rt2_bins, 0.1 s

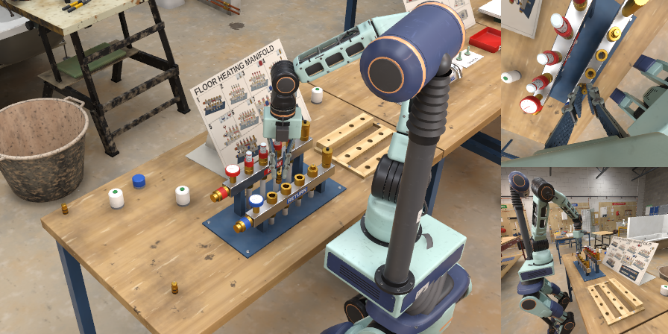R 352 65 179, 1 2 -100, -70 -71 -2, 13. Base. Camera -569 1048 1253, 57 -54 -62, -69 -72 0

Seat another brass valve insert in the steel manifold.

0 127 123 124 128 128 128 255 128 128 128
